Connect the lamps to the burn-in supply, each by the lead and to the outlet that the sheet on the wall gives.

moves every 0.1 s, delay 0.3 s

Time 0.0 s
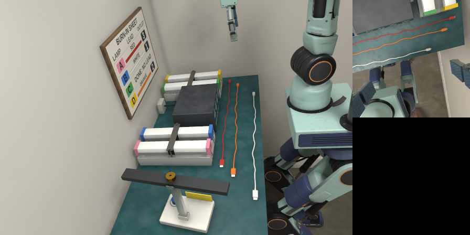C536 R540612521508600499521500598138e599535462

hold
B496499500
B484497500
B469495500
B457492500
B448491500
B445490500
B446490500
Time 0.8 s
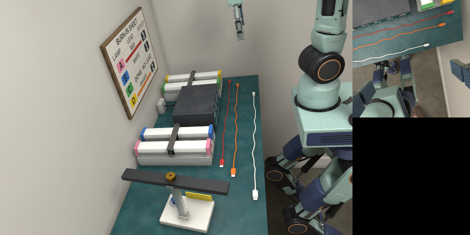C536 R552612521508600499521500598138e611535461

B452491500
B462493500
B476496500
B490498500
hold
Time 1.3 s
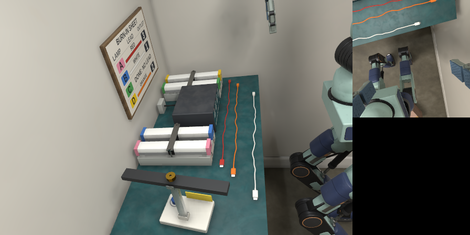C536 R580611520507600499521500598138e639535461

hold
hold
hold
hold
R492506491500493500460
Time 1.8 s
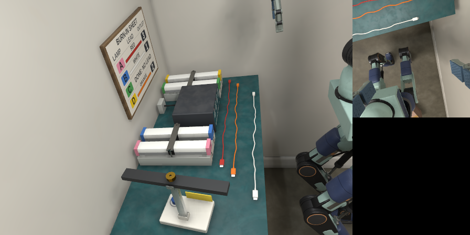C536 R582612520508600499521500598138e641535461

R484513481500485501460
R477519474499480501460
R474522471499477501460
R471524468499474501460
R471523467499474502460
R471523467499474502460
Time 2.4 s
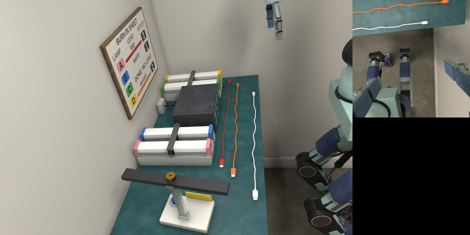C536 R575618511507600500497501600108e641535461

R471524467499474502460
R471524466499474502473
R471523466499474502500
R471523467499476502500
R471523467499479502500
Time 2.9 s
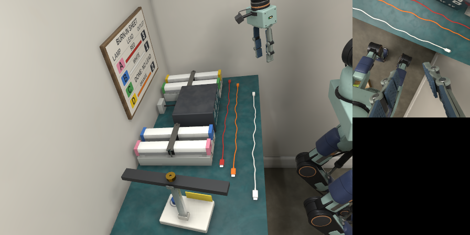C536 R559631493505600501449502586035e632535460

R471522466499483501500
R471521466499486501500
R470521466499488502500
R470521466499490502500
R470521465499491501500
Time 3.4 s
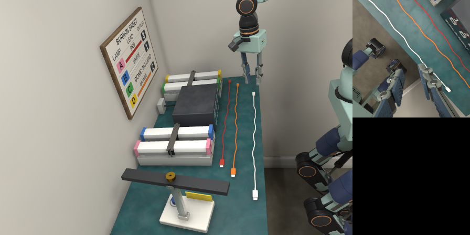C536 R544644474503600501419502559030e617536453

R470521466500491501500
R470521466500490502500e471512480
R470521466499490502500
R470521466499491501500
R471522467499491501500
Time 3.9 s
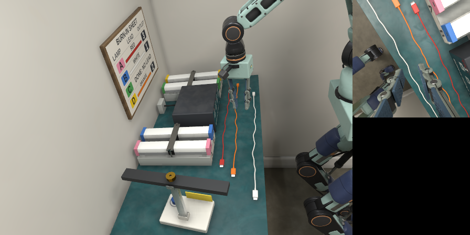C536 R528656455502600501409501542030e600541443

R474526470499492501500
R478531474499493502500
R484533483499495502500
R491532491500497501500
R496527497
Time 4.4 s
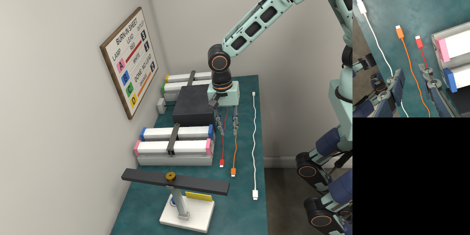C536 R513670437501600500403501525030e584551434

R499521499
R501511501
Re500501498
hold
hold
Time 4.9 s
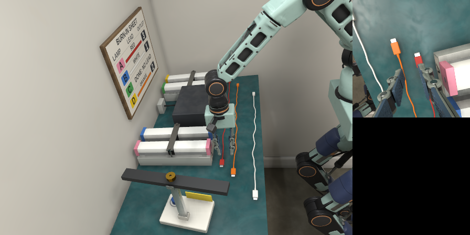C536 R510685433501600500402500521030e576557431

hold
hold
R499500500
hold
hold
hold
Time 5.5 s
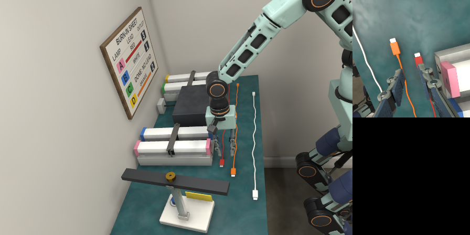C536 R510685433500600500402500522030e577557431

R495508502500500500496
R491516503
R489519504
R490517503
R494515502
R498512500
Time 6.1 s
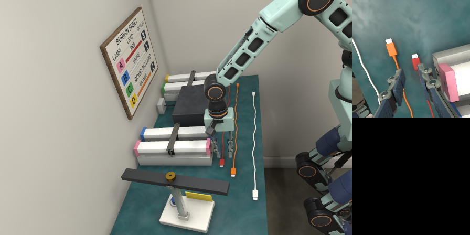C536 R507689434501600500402500522026e572562431

R500509500
R500506500
R500503500
hold
hold
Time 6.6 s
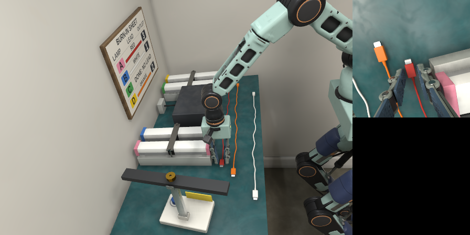C536 R505696435500600500402500522026e568565431

R501501500500500500474
hold
hold
hold
hold
hold
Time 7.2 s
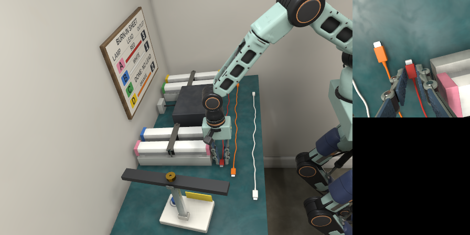C536 R505697435500600500402500522017e568565431

R502493501500503500500
R507481501500508500500
R515470501500515500500e523480495
R523465501500523500500e530475494
R528464502499528499500e534474496
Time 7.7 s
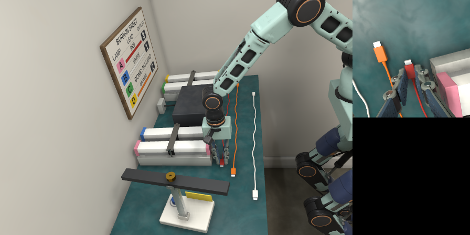C536 R506694435500600500403500525016e571562431

R529465503499529499500
R529470505500528499500
R530476508500529498500
R529484511500529499500
R528490515500529499500
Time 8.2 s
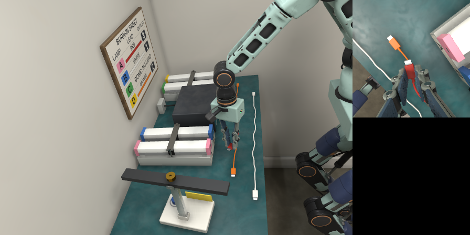C536 R519675437499600499425500566016e590549430

R529496518500529499500
R529502521500529499500
R529507523500528499500e512495504
R528509526500529499500
R524511531500528499500
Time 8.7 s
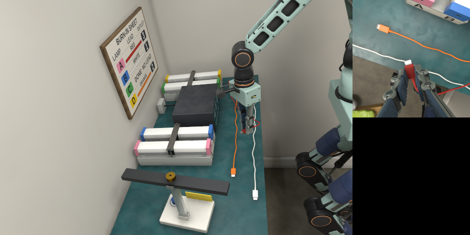C536 R535669445499600500472500596016e603541435

R519514539500526499500
R508517545500520499500
R495518546501512500500
R486518547501506500500
R481517546501503500500
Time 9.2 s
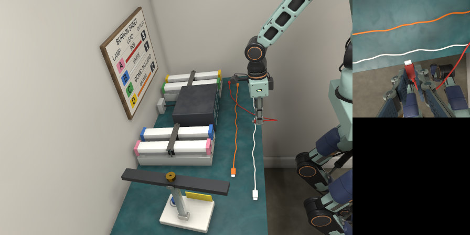C536 R548675462500600499523501597016e601541438

R480517546
R480517546
R479514545e468522520
R478510545
R479500540501498501500
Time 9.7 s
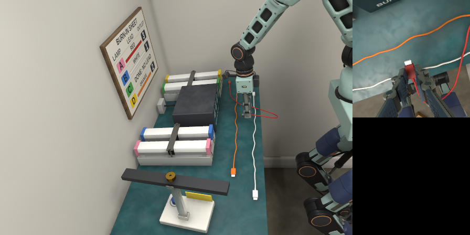C536 R539685488501600499532500595016e579552447

R482488532501494501500
R486480522501493501500
R490479513501494501500
R494484506500496500500
hold
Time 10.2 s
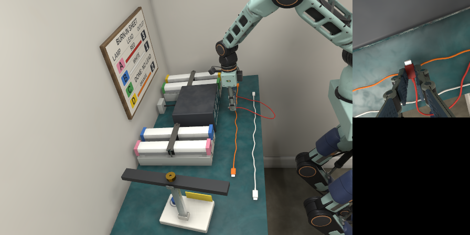C536 R528685508500600500527500596016e571559456

hold
hold
hold
hold
hold
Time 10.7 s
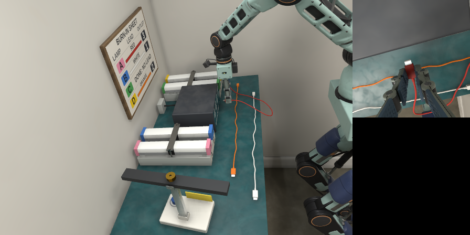C536 R526680511500600500522500598016e571558456

hold
hold
R491499505
R483499510
R485500508
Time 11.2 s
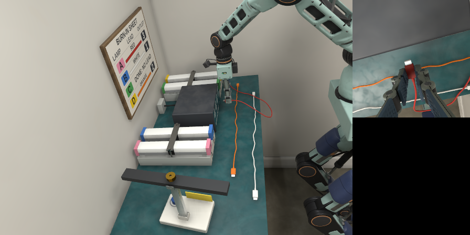C536 R526680511500600500522500598016e571558456

R491500504
R494500502
R494500502
R493499502501500501500
R492500502
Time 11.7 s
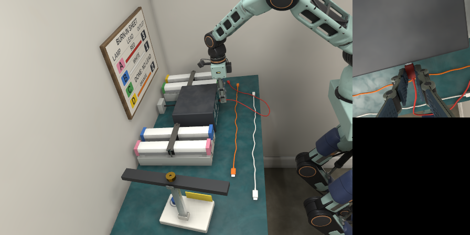C536 R520680514500600499522500598016e568562458

R489500503501500502500
R488500503
R489500503501499504500
R493500502
R495500501
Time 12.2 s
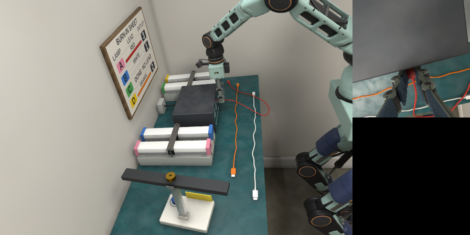C536 R517680514501600500522500598016e566563459

R498499500500500500500e499500496
R500499500
R501499500
hold
R501499499
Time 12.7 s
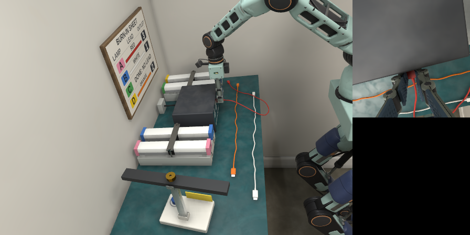C536 R517680514500600500522500598016e566563458

hold
hold
R501499500500500499510
R501499500500500499509
hold
hold
